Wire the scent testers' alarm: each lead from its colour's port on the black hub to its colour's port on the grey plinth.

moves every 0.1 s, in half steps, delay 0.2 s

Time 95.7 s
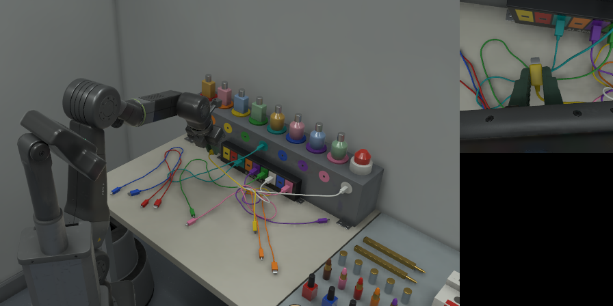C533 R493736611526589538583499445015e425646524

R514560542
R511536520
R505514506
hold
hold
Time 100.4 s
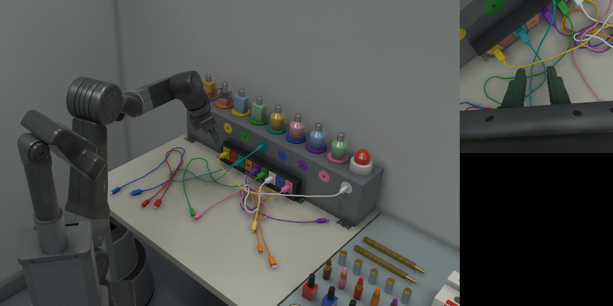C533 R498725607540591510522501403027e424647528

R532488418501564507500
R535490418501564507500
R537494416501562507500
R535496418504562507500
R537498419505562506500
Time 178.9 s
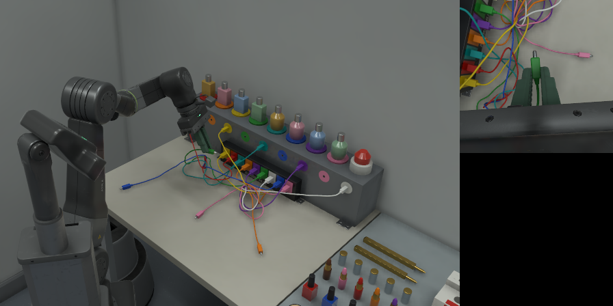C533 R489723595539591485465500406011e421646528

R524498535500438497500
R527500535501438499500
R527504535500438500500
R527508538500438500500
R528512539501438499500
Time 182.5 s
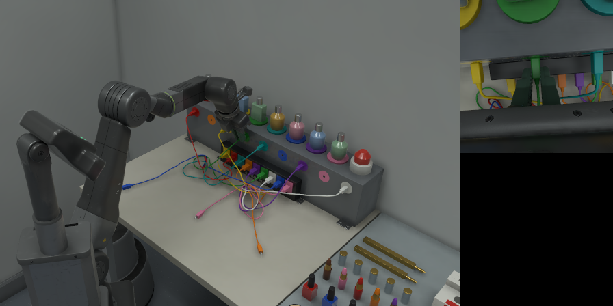C533 R515733627528591530573500431011e439656543

hold
hold
hold
R499498499500500500500
hold
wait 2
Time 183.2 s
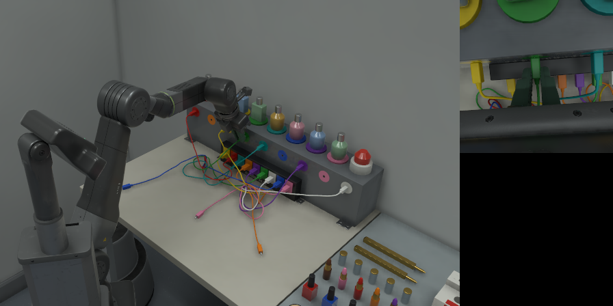C533 R515733627529591531573500432011e438656542

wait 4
R499498499500500500516
hold
hold
hold
R496494496
R490480490501500499500
R482462478501504499500
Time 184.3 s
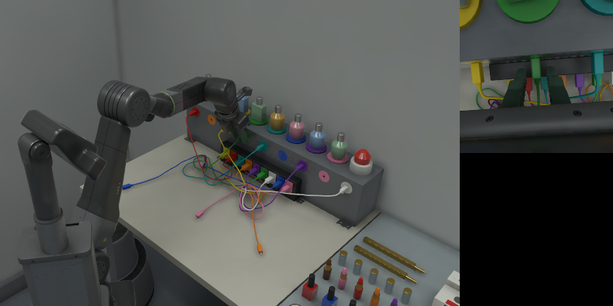C533 R515733627529591531573500432027e438656542

R473450459499520501500
R465450445497538503500
R464460444497552503500
R468472448497558506500
R473484451497560506500
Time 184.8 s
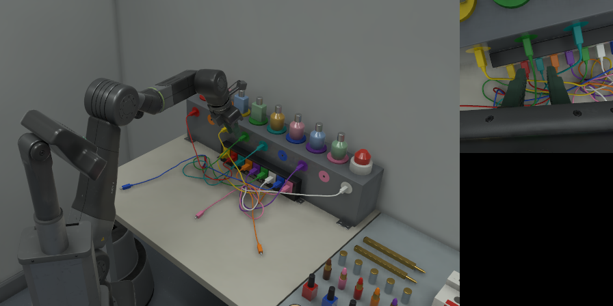C533 R509723618534591524559500419027e432651535

R473488454498560507500
R473490454498560507500
R475492455498562507500
R476496457500562506500
R477498458500560506500
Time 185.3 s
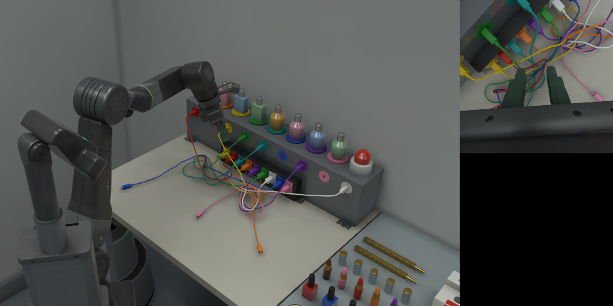C533 R502719606536593503507500400027e427648531

R477500458501560507500
R477500458503560506500
R479502460503560506500
R479504460503560506500
R479506462504560504500
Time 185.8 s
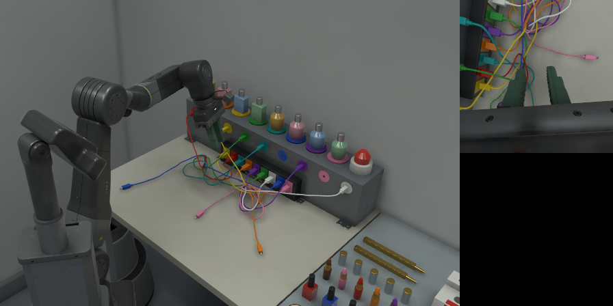C533 R497719595527595486453501412027e427648530

R479504462504562504500
R480506464504562504500
R483508464506560503500
R483510467506560503500
R483510467507560502500
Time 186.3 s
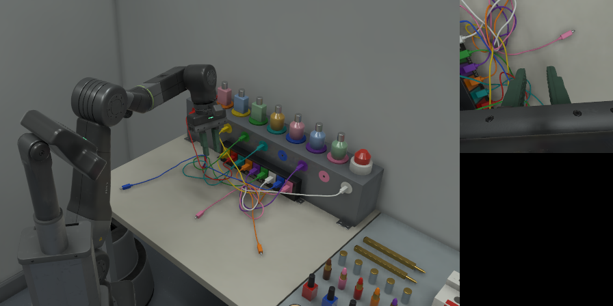C533 R492721585513597478413500450027e427647528

R484512468506560500500
R484514471506560500500
R485518475506560500500
R489518480506556500500
R493516487506544500500
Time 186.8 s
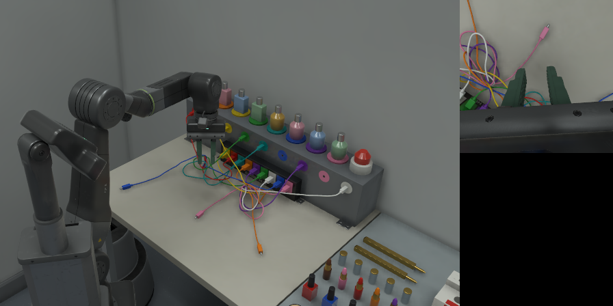C533 R488725577500598480400501504027e427646524

R496510493503528500500
R496504498501514499500
hold
hold
hold
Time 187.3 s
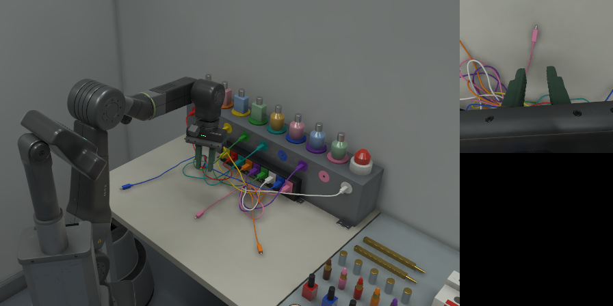C533 R487728575495599484406500533027e427645521

hold
R497510497490494504504
R496526493479490506500
R495556489469486510500
R491582481464484509500
R490598471473488506500
R488598467486494502500
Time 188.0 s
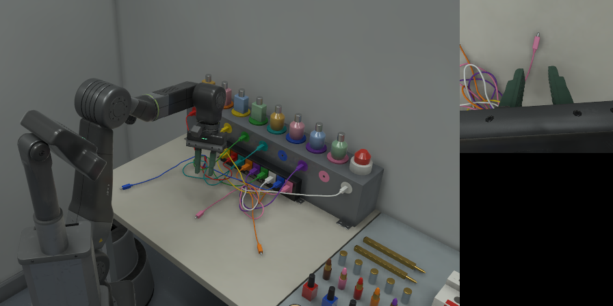C533 R486734574492595471404500526031e431648528

R491582467496498501500
R492562474
R494544479
R495532483
R496522487
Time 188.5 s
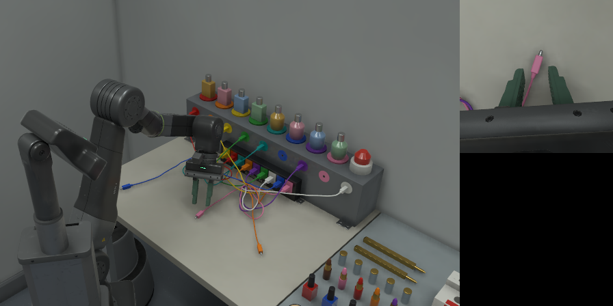C533 R484757567491590458402500521031e436653537

R497514491501500499469
R497506494
R499502499500500500500
hold
hold
